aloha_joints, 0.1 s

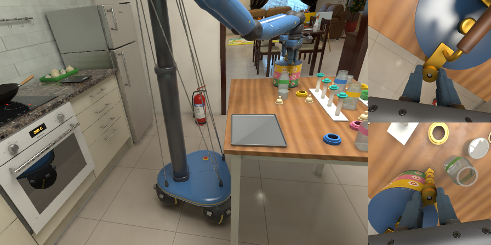R joints -25 43 56 0 -99 -100, 618 36 175, 0 0 -100, -82 -57 0, 27. L joints 0 41 59 0 -100 100, 667 213 175, 0 0 -100, -99 -17 0, 27. Torso joints 803. Base. Camera -30 -1204 519, -2 88 -48, 99 -4 -10
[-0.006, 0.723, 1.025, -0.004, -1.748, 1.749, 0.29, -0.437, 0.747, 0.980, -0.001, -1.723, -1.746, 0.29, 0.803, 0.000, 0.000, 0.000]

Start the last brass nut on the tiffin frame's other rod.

[-0.004, 0.725, 1.018, -0.002, -1.749, 1.297, 0.20, -0.438, 0.745, 0.980, -0.002, -1.722, -1.296, 0.20, 0.802, 0.000, 0.000, 0.000]
